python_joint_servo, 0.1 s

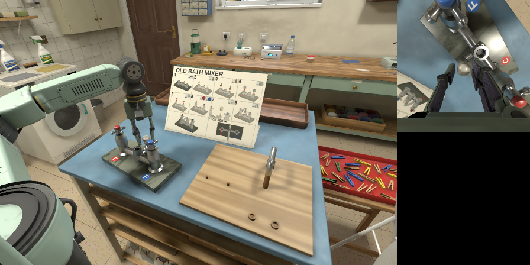R joints -75 102 79 105 76 97 109, 673 171 102, 0 0 -100, -64 77 0, 36. Torso joints 618. Base. Camera 216 -256 508, 76 35 -56, 40 -92 -4
arm.servo_j([-1.305, 1.773, 1.385, 1.825, 1.326, 1.695, 1.897])
arm.gripper.move(0.036)
torso.move(0.618)
base.move(0.000, 0.000, 0.000)

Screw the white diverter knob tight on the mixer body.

arm.servo_j([-1.314, 1.824, 1.422, 1.825, 1.287, 1.647, 1.439])
